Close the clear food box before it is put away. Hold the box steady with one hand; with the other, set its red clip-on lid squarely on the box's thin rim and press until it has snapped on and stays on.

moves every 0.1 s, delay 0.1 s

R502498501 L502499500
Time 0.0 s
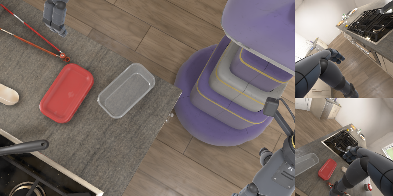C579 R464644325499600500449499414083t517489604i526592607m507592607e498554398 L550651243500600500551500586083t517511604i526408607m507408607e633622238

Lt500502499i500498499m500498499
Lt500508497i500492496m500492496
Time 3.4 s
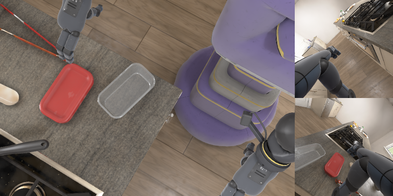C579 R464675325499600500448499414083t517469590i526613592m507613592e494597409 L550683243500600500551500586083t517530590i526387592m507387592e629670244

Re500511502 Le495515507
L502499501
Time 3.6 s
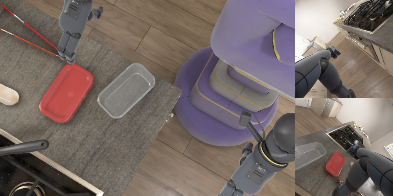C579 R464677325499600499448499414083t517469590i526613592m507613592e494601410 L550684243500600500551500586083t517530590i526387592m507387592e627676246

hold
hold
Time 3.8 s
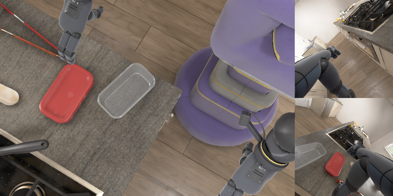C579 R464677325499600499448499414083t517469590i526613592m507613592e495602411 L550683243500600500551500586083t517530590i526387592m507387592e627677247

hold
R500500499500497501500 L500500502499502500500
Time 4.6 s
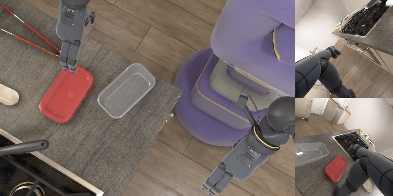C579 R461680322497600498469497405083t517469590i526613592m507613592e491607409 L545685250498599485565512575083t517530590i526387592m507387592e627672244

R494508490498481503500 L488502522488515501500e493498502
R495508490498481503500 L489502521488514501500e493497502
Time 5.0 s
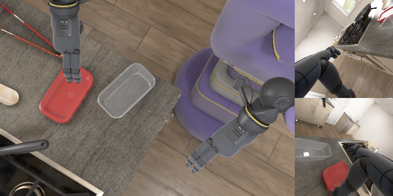C579 R457684317494600494496493400083t517469590i526613592m507613592e485621409 L540687259492595469580525555083t517530590i526387592m507387592e624671244

R494508490499482503500 L489502521488515501500
R494508490499482503500 L489503521488515501500
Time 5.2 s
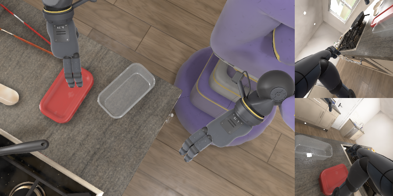C579 R456686315493599492510492401083t517469590i526613592m507613592e483628407 L537687263488591461585530543083t517530590i526387592m507387592e622670245

R493508490498482502500 L489503520488514500500
R494508490498482502500 L489503520488514500500
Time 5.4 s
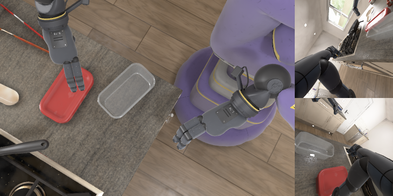C579 R454688312493599490524492403083t517469590i526613592m507613592e481635404 L534688267483587455589534531083t517530590i526387592m507387592e621670246

R494508490498481503500 L489503520489515501500
R494508489498481503500 L489503520489515501500
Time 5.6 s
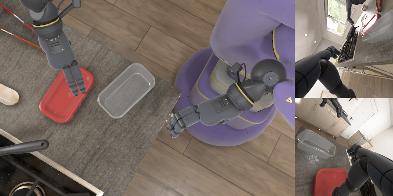C579 R452691310493599488537491408083t517469590i526613592m507613592e480642400 L531689272477583449592536517083t517530590i526387592m507387592e619669246

R494508489498482503500 L489503520488514501500
R494508490498482503500 L489503520488514501500e493502507
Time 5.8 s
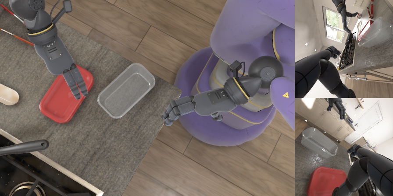C579 R450693307493599485550491414083t517469590i526613592m507613592e478649394 L528689276471578445593537504083t517530590i526387592m507387592e617668247

R494507490499482503500 L490502520488515500500e497510509
R494507490499482503500 L490503520488515500500e499516511
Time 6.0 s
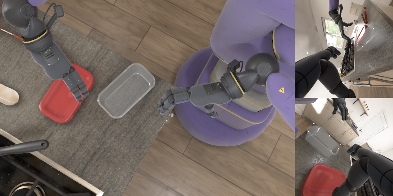C579 R448695305493598483562491422083t517469590i526613592m507613592e478654388 L525690280464573441592537490083t517530590i526387592m507387592e615668249

R493508490498483503500 L489503519489514501500e500518512
R494510490498484503500 L489503519489514501500e500517513
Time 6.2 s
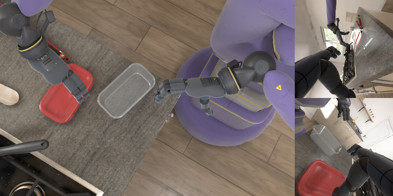C579 R447697303494598481572491431083t517469590i526613592m507613592e477658381 L522691284458567439590536476083t517530590i526387592m507387592e615672251

R496512491499485502500 L489503519488515501500e498511510
R497513494500489502500 L490503520488515501500e498509509
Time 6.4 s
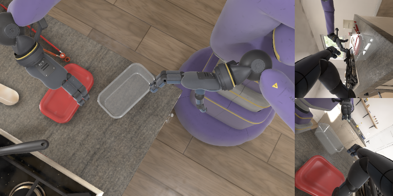C579 R445700301494598479580492441083t517469590i526613592m507613592e477660374 L519692289451562439587534464083t517530590i526387592m507387592e615675254

R499513496500493502500 L490503520488514501500e496506508
R500511498499496501500 L489502519488514501500e496505509
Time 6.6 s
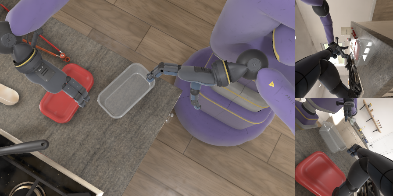C579 R444703299495598479584493447083t517469590i526613592m507613592e477661368 L516693293443555439582530451083t517530590i526387592m507387592e615677256

R501508500 L489503519488515500500e498508510
R502504501 L489502519489515500500e497506509
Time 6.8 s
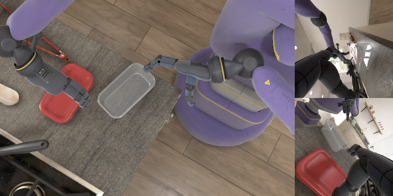C579 R444706299495597478586493449083t517469590i526613592m507613592e478662365 L513693297437549441576525440083t517530590i526387592m507387592e614678258

L490503518489514501500e495502507
L489503518488514501500e493499506
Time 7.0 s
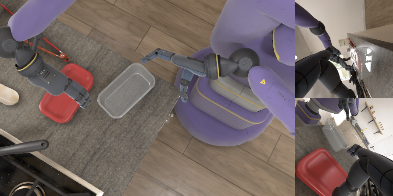C579 R444707299495597478586493449083t517469590i526613592m507613592e478662365 L510694301430544444569520430083t517530590i526387592m507387592e613680260

L489503519488515500500e492497507
L489504517489514500500e492497507
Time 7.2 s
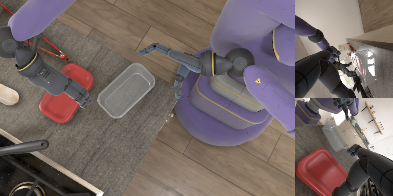C579 R444707299495597478586493449083t517469590i526613592m507613592e478662365 L507695305424539448560513421083t517530590i526387592m507387592e612680261

R502498500 L490506514490512501500e493498507
L491508510493510501500e495501507
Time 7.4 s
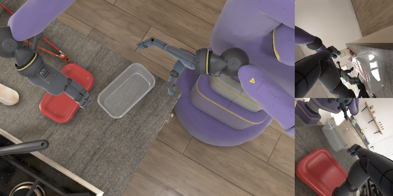C579 R444707299495597478586493449083t517469590i526613592m507613592e478662365 L505696309419535453552506415083t517530590i526387592m507387592e610679263

L492508506495507500500e497503508
L495508502497504500500e499505507
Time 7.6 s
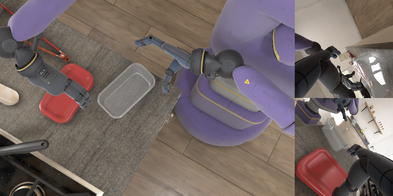C579 R444707299495597478586493449083t517469590i526613592m507613592e478662365 L502698311416532457546502411083t517530590i526387592m507387592e609680265

L498507499e501505505
L500503499e500503503
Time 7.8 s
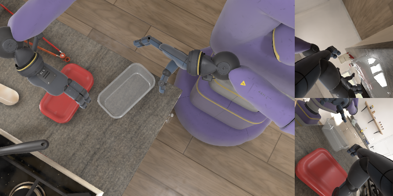C579 R444707299495597478586493449083t517469590i526613592m507613592e478662365 L501700311415531458544500410083t517530590i526387592m507387592e609681266

L501500500500500500500e499500501
Le499499500
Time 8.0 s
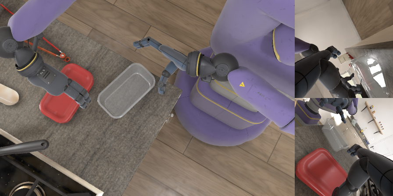C579 R444707299495597478586493449083t517469590i526613592m507613592e478662365 L501701311415531458544500410083t517530590i526387592m507387592e609682267

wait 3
R502497501 L502497500
R503496501 L503497500
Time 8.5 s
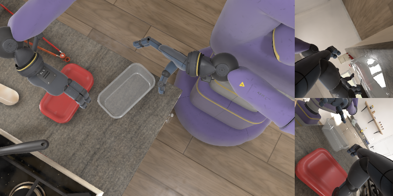C579 R444707299495597478586493449083t517469590i526613592m507613592e478662365 L501701311415531458544500410083t517530590i526387592m507387592e609682267

R503497501
L502498501
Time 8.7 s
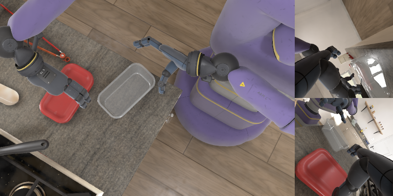C579 R444706299495597478586493449083t517469590i526613592m507613592e478662366 L501700311415531458544500410083t517530590i526387592m507387592e609681267

hold
hold
R502506502t500503505i500492507m500492507 L500505500t500497504i500509507m500509507
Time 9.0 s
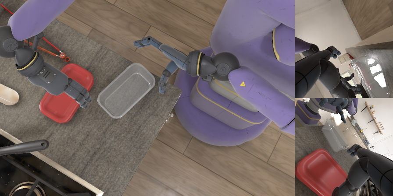C579 R444706299495597478586493449083t517469590i526613592m507613592e478662366 L501700311415531458544500410083t517530590i526387592m507387592e609681267

R502514502t500511509i500488509m500488509 L499512501t500489510i500512510m500512510
R501521502t500511509i500488509m500488509 L498518501i500512509m500512509
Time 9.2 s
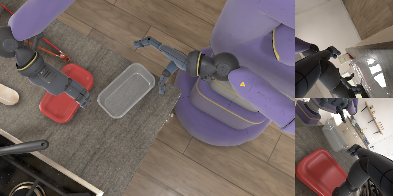C579 R444707299495597478586493449083t517470591i526611593m507611593e478663366 L501701311415531458544500410083t516530591i526388593m507388593e609682267

R501523503i500488508m500488508 L497522500t500492506i500512508m500512508
R502517502t500504503i500495503m500495503 L497524499t500495502i500513506m500513506
